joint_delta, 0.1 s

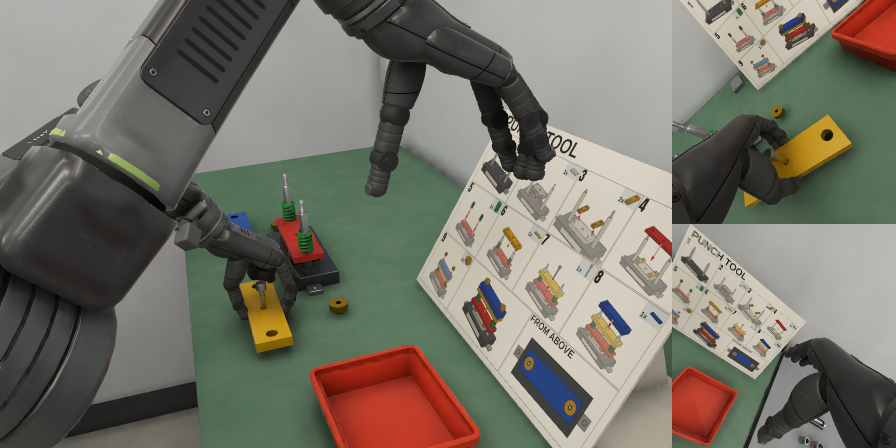R joints 130 31 -74 57 -101 98 -155, 614 -249 327, 0 0 -100, 100 0 0, 96, tips 15 -12 123, 21 106 124, 4 106 125, -13 107 122, -28 104 102. L joints 125 37 -109 122 68 -74 89, 484 103 27, 0 0 -100, -100 0 0, 43, tips 15 -18 124, 24 -76 125, 7 -76 125, -10 -42 56, -22 -41 51. Torso joints 182. Base. Camera 423 -657 483, 21 89 -40, 96 -26 -7

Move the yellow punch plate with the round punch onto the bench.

R500500500501500500500500 L487499494504481503510485t505453481i498525493m499525491r500500500l500500500 B500500500
